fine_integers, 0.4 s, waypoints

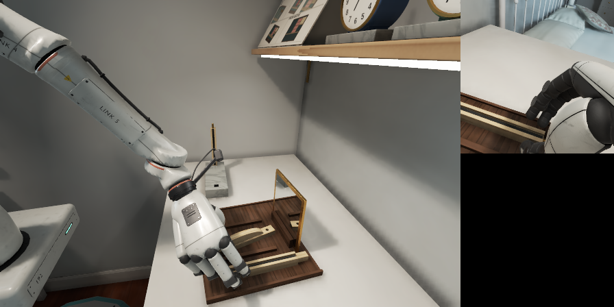R 627 -134 851, 44 -6 -90, 0 -100 7, 32, tips 21 40 177, 34 93 178, 9 93 178, -14 57 94, -30 56 85. Base. Camera 539 -476 1291, 20 88 -42, 97 -23 -2
62655,-13397,85062,29939,256,6884,3225,2137,3962,17666,3401,9323,17802,867,9311,17780,-1406,5707,9377,-3012,5579,8480,0,0,0

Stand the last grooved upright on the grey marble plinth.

62665,-13376,83582,29935,258,6906,1931,2148,4597,17665,3401,8541,17803,866,8547,17781,-1410,5709,9368,-3015,5584,8477,2,1,0
